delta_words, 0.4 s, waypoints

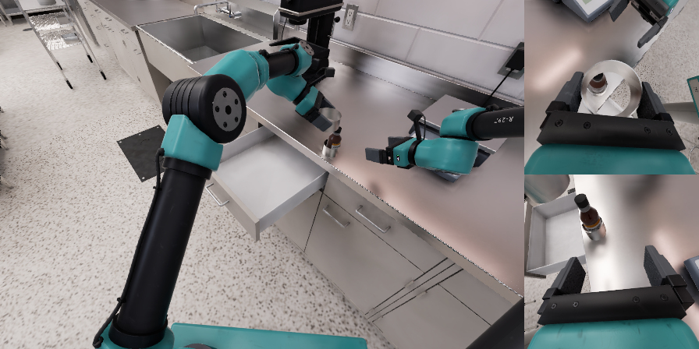R 372 475 547, -45 50 74, 86 0 52, 94. L 207 420 633, 79 57 -25, -30 0 -95, 80. Camera 762, 0 74 68, 100 0 0

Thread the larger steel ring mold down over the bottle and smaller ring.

R right 0 L right 48 down 6 away 11 ccw 3 close 10
